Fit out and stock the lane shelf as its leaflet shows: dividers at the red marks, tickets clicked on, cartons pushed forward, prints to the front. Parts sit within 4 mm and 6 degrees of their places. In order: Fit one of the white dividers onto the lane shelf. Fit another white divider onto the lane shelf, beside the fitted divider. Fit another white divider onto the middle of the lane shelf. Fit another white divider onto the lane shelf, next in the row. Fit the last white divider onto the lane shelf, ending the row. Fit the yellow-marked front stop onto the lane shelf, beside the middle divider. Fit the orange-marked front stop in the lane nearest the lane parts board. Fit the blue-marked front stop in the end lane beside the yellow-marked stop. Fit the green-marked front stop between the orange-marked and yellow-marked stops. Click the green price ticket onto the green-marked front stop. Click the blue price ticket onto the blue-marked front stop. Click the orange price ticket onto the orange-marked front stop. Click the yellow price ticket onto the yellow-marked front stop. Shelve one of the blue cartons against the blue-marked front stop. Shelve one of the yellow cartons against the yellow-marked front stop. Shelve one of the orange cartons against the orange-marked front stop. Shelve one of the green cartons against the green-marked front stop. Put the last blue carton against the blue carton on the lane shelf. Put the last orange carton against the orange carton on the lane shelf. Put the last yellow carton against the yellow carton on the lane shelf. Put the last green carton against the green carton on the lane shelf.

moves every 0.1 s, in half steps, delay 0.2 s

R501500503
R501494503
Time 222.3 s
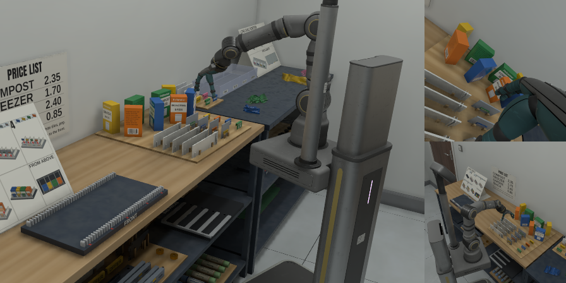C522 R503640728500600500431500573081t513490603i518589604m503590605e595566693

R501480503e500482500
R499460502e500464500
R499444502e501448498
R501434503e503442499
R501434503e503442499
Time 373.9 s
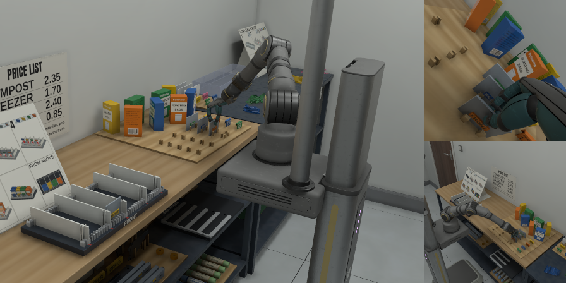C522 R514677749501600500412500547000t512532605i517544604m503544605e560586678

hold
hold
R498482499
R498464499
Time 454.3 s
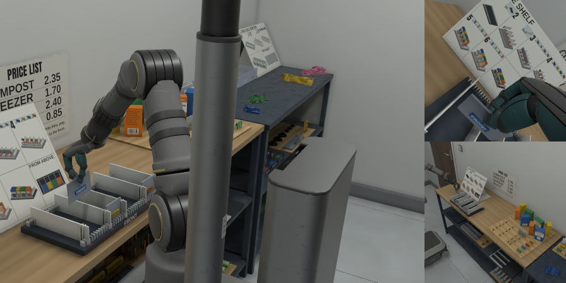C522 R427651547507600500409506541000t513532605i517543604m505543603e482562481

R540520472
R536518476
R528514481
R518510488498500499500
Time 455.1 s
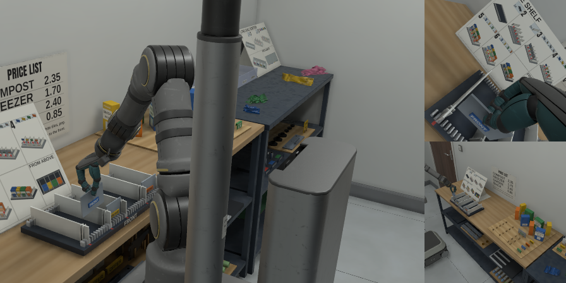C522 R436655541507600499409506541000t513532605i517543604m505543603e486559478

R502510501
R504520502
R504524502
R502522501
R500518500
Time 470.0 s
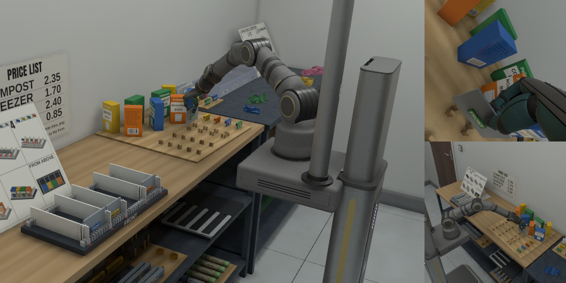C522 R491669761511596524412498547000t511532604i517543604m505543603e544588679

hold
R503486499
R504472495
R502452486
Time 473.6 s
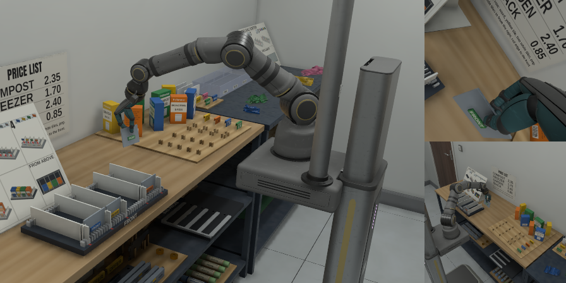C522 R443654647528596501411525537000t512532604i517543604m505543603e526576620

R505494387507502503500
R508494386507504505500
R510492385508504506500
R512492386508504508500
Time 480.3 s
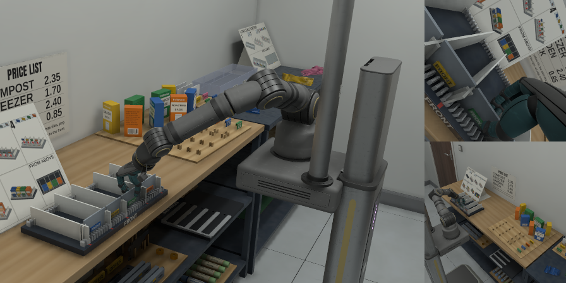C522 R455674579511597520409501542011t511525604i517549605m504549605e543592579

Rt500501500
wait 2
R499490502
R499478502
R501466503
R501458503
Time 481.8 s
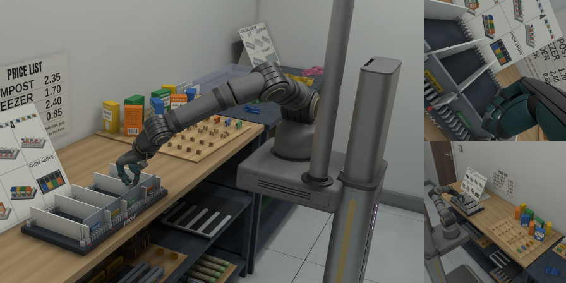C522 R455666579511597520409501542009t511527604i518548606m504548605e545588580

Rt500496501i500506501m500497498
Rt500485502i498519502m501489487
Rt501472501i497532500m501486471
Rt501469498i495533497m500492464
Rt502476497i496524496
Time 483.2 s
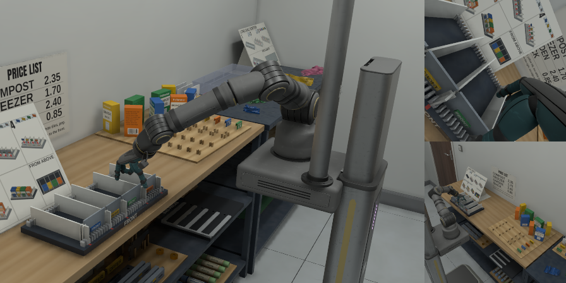C522 R456666583511597520409501542049t513499605i513583605m505537562e546585581

R537504662495502502500t500514500i500487500
R540504672495502502500t500514500i500487500
R542506675i500488500
R542506675495502502500t500502500i500493500
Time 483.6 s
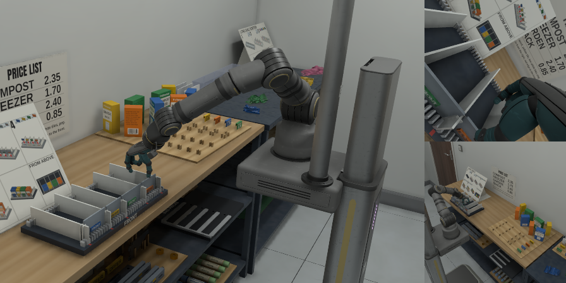C522 R461667604509598517410501543025t513514605i512567605m505537562e547576587

R542506675t500508498i501489498m500500499
R542506677495502502500t500500499i500498500m501500500
R542506677497502503500t500502500i500498500m500500501
R542506675497502503500t501513496i502488496m500500499
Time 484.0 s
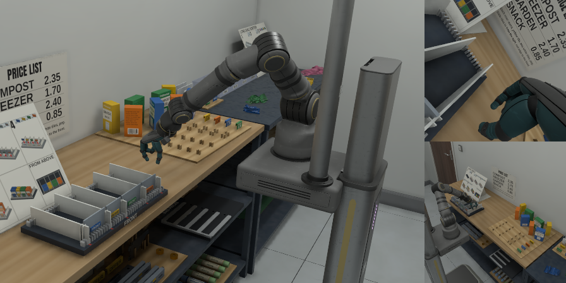C522 R467668631508599515410501543011t513523604i513555604m505537562e544569599

R545504674497500503500t500499501i500500501m500500501
R550504674494500504500t500502500i500498500m500500501
R554504673494502504500t501512496i501488496m500500499
R561504672t500498501i499502501m499500500
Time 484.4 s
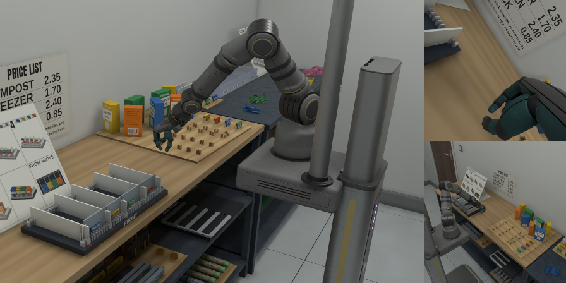C522 R474669657507599513410501544004t513527603i514551604m505537562e540563618

R566502670496502505500m500500501
R573502664496502505500m500500501
R577502659496502505500
R579502645494502504500
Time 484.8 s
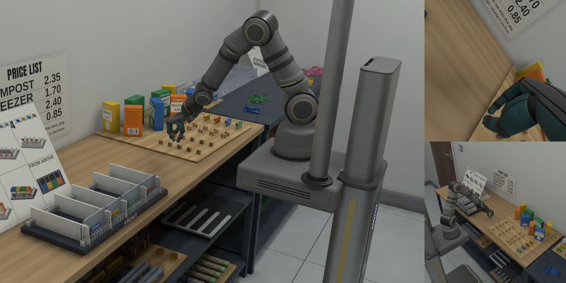C522 R483670683506599510410501544005t513527604i513552605m505537563e544561642

R578504632e589516621
R576504617495502502500e604524617
R572504607497502503500e629540616
R568502601e649556614
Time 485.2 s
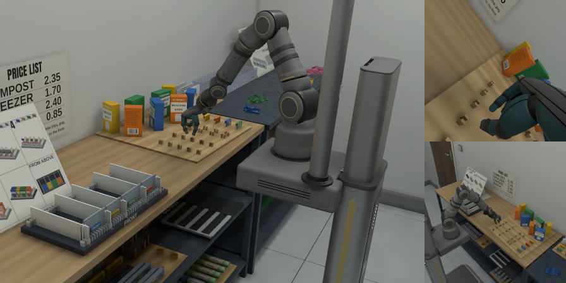C522 R495671705505600507410501545008t513524605i513554606m505537563e557563662

R566496600498502504500e657572600
R572494611498502506500e664594585
R583496627498502506500e662614569
R594498641496502505500
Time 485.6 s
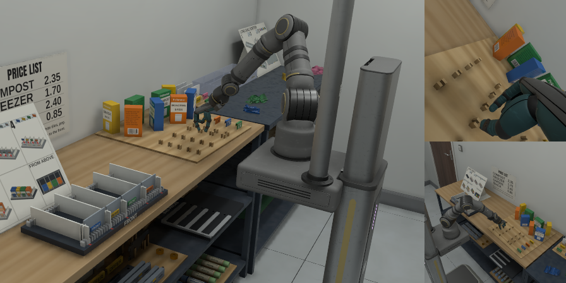C522 R505672720505600505411502545008t513524605i513554606m505537563e579573679

R602500648496502505500
R605504650496502505500
R604506647496502505500
R599508640
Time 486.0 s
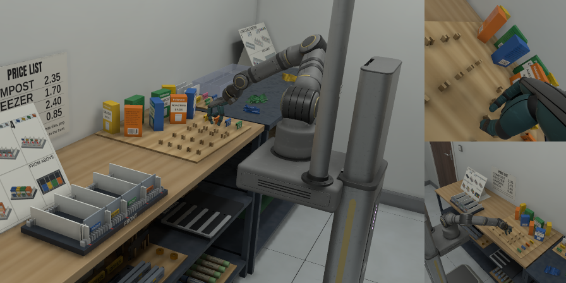C522 R519672741502600503411501546008t513524605i513554606m505537563e599593687

R593508629497500503500e499598522
R575508604497500503500
R557506579
R538504549
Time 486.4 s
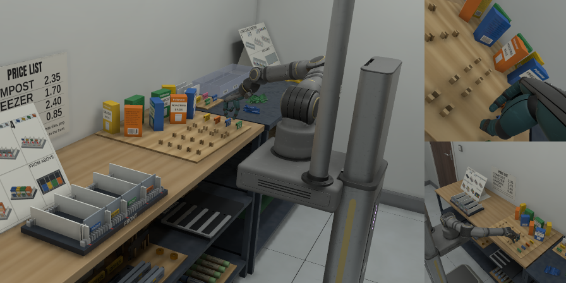C522 R534673763500600501412500547008t513524605i513554606m505537563e601609690

hold
hold
hold
hold
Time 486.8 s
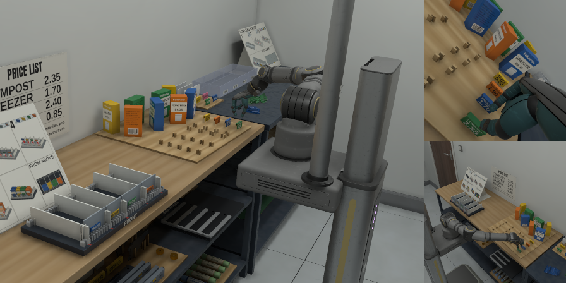C522 R540673770499600500412500547008t513524605i513554606m505537563e598613691

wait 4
R498500499
hold
hold
hold
R496500498e491476501
Re480454500
Re471442501
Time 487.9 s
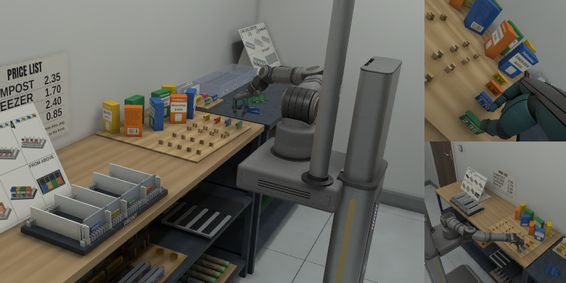C522 R540673770500600500412500547008t513524605i513554606m505537563e598612691

R500498500e465442500
Re461446499
Re459452500
Re455456498
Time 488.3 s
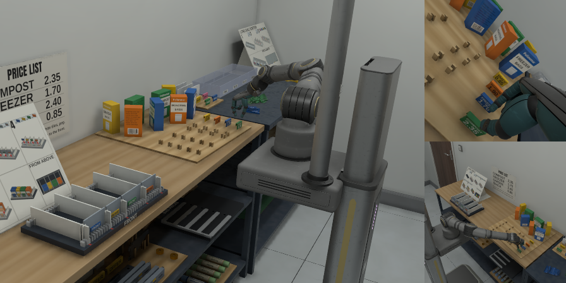C522 R540674770500600500411500547008t513524605i513554606m505537563e593603692

Re452462499
Re451466498
Re449470498
Re445474496
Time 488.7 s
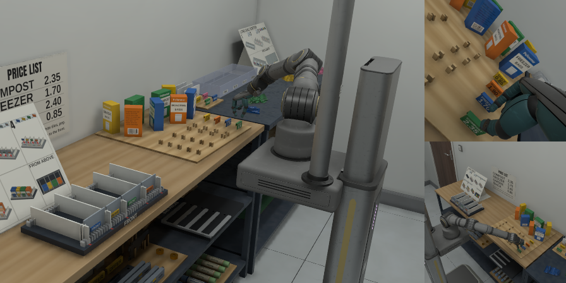C522 R540674770500600500412500547008t513524605i513554606m505537563e586597692

hold
R499496502
hold
hold
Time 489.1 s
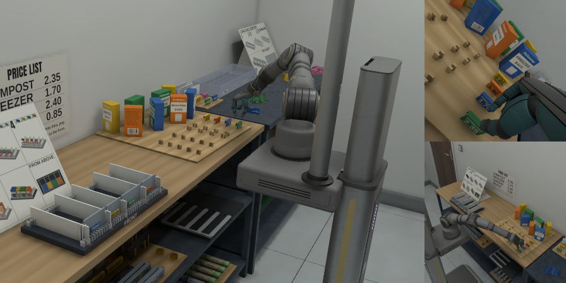C522 R540674770500600500412500547008t513524605i513554606m505537563e580594691

hold
hold
R501512498
R501524498
R501536498498500499500
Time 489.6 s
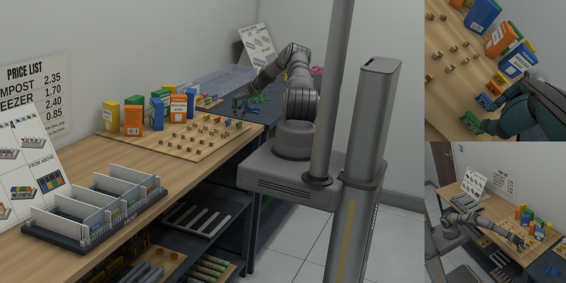C522 R540673770500600500412500547008t513524605i513554606m505537563e580594691

R500540500
R500540500
R500536500
hold
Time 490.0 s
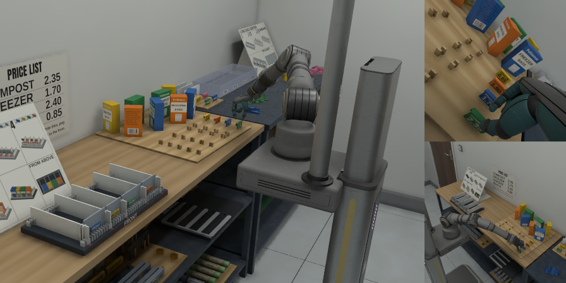C522 R540679770500600499412500547008t513524605i513554606m505537563e580597692

hold
hold
hold
hold
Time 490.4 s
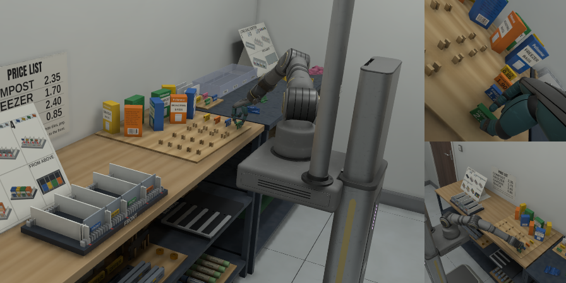C522 R541682770500600499412500547008t513524605i513554606m505537563e580599693

Rt500506500i501494500
hold
Ri501493500
Rt500505500i501493500
Rt500502499i500497499
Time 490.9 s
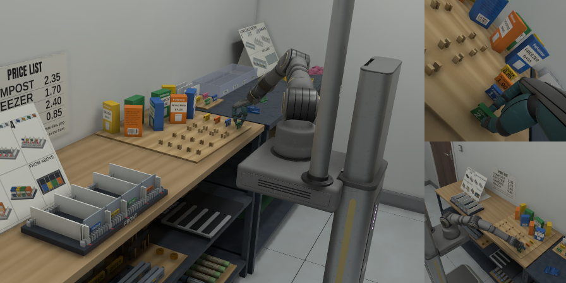C522 R541682770500600499412500547001t513529605i513549606m505537563e580599693

Rt500506498i501493497m500500498
Rt500509497i501491496m500500497
Rt501509497i501492497
R500494500t501510497i501492497m500500497
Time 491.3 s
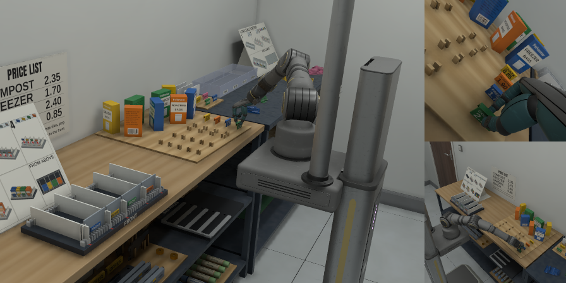C522 R541682770500600499412500547000t512529605i513547605m505537561e580599693

R500484500
R498470499t501509497m500500497
R498456499
R498450499
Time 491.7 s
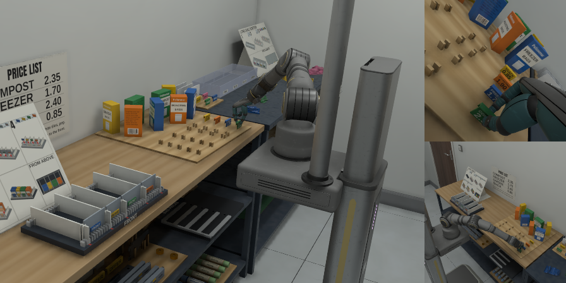C522 R541681770500600499412500547000t513530604i513547605m505537558e580598693

R500454500m500500497
R500464500
hold
Rm500500498
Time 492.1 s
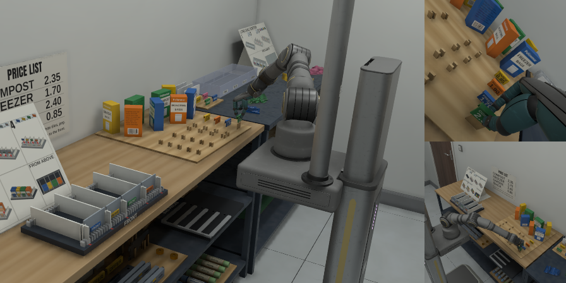C522 R541674770500600499412500547000t513530604i513547605m505537555e580594691

hold
hold
R488492493498500499500
R476484485497500497500
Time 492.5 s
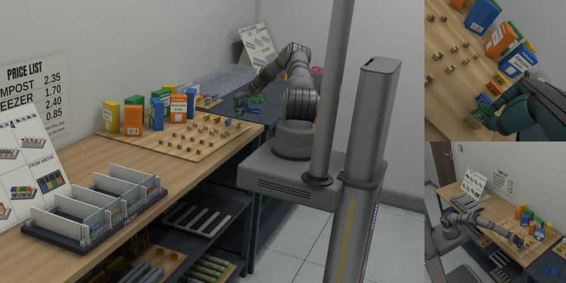C522 R541673770500600499412500547000t513530604i513547605m505537553e580593691

R455472474493500495500
R439460465492498494500
R426452455491498492500
R417444449489496491500
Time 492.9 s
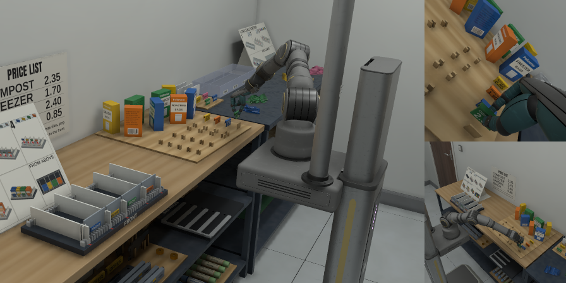C522 R535669767502600497412503547000t513530604i513547605m505537553e576590690

R411442444487496490500
R409440443487496490500
R410444442487498490500
R409446439487498490500
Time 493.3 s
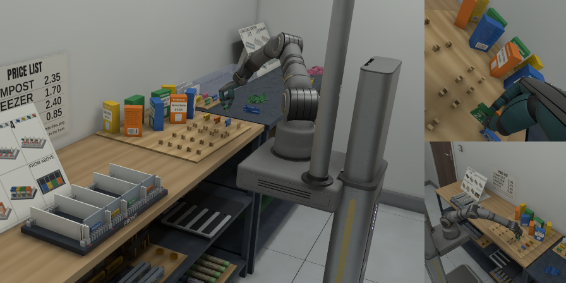C522 R522661759507599491411510545000t513530604i513547605m505537553e568583686

R410450435488498488500
R410452431490498489500
R412456427490498487500
R411462423492498488500
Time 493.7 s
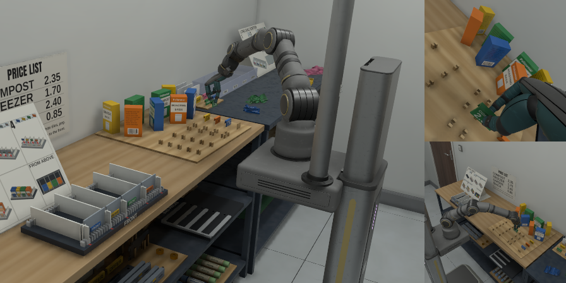C522 R509653749513598485411518543000t513530604i513547605m505537553e560579681

R415466420493498486500
R415470418493498486500
R417470414495498487500
R420472413497500488500
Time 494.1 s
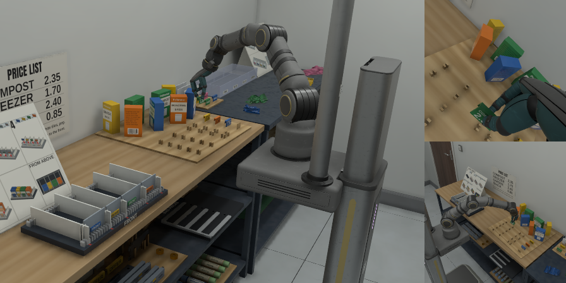C522 R495647737520596481413526541000t513530604i513547605m505537553e553576675

R421474410498500488500
R425476407498500488500
R428480404499500487500
R431480403501500487500
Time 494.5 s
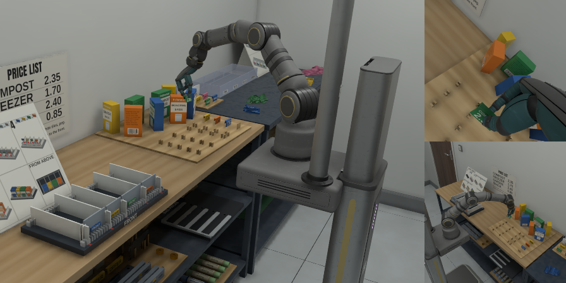C522 R483643723526594479414533540000t513530604i513547605m505537553e546574669

R434482400503500488500
R436482396504502491500
R438484395506502492500
R441486394506502492500
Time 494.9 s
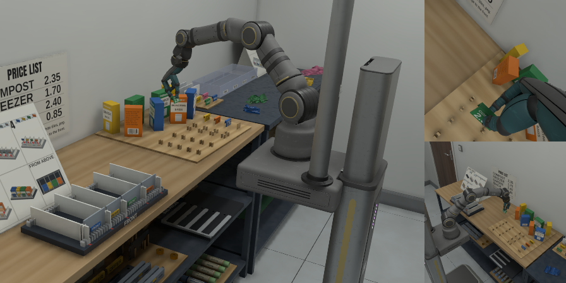C522 R473640708532593480417538541000t513530604i513547605m505537553e541572662

R446488392508500492500
R449490391507500494500
R452490388508500497500
R455492387510502498500
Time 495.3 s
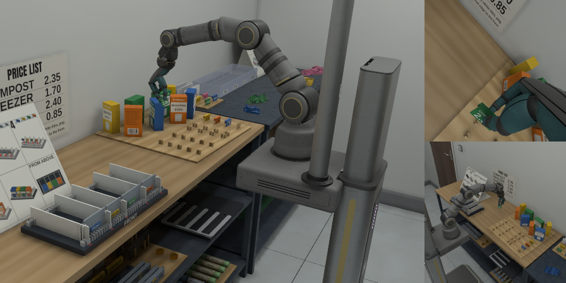C522 R464638691536592483419540543000t513530604i513547605m505537553e537570654

R458494384510502498500
R463496384511502500500
R467498384510500502500
R470500383509500504500
